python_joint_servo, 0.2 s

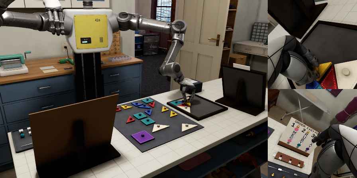R joints 73 72 -29 115 -102 102 -126, 531 -239 1318, 0 0 -100, 100 0 0, 104, tips 9 -10 133, 25 112 135, 7 113 135, -11 113 131. L joints 57 71 -99 107 42 -77 146, 554 494 863, 0 0 -100, -22 -98 0, 6, tips 16 -38 134, 26 -62 136, 7 -58 135, -11 -47 60. Torso joints 824. Base. Camera 1603 -327 1423, -86 37 -35, 39 92 0
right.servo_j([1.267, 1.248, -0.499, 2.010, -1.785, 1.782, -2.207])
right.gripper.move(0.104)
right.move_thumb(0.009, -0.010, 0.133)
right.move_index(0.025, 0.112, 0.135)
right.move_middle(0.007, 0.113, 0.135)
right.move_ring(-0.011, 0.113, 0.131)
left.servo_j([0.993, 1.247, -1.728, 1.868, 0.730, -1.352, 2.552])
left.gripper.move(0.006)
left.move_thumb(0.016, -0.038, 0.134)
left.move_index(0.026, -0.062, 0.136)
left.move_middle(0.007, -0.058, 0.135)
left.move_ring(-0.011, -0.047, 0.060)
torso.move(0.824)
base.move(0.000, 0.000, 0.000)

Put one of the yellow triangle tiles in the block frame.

right.servo_j([1.267, 1.249, -0.499, 2.011, -1.784, 1.782, -2.207])
left.servo_j([0.980, 1.235, -1.727, 1.856, 0.723, -1.345, 2.560])
left.gripper.move(0.000)
left.move_thumb(0.017, -0.046, 0.131)
left.move_index(0.024, -0.055, 0.134)
left.move_middle(0.007, -0.057, 0.135)
